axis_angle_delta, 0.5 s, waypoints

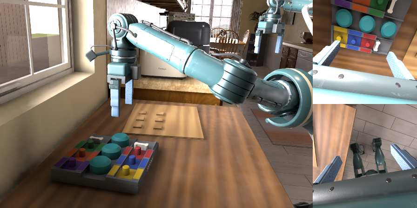R 414 -47 298, 0 0 -100, 0 -100 0, 110. L 162 692 184, 0 0 -100, 82 -57 0, 105. Base. Camera -530 900 416, 87 -39 -30, -39 -92 4

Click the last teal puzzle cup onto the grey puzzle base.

done
